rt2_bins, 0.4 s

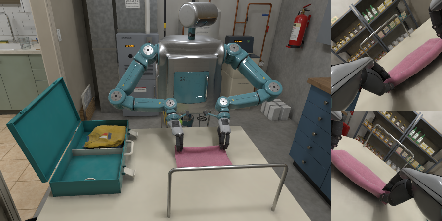R 457 -102 839, 29 9 -95, 96 -1 29, 0, tips 14 36 125, 18 52 125, 4 50 125. L 456 105 839, 29 -9 -95, -96 0 -29, 2, tips 15 -37 124, 21 -54 125, 4 -53 126. Base. Camera 1318 -251 1477, -89 8 -45, 8 100 1

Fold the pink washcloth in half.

0 114 128 119 127 141 128 254 128 128 128 128 128 128 128 128 128 115 128 118 128 141 128 254 128 128 128 128 128 128 128 128 128 128 128 128
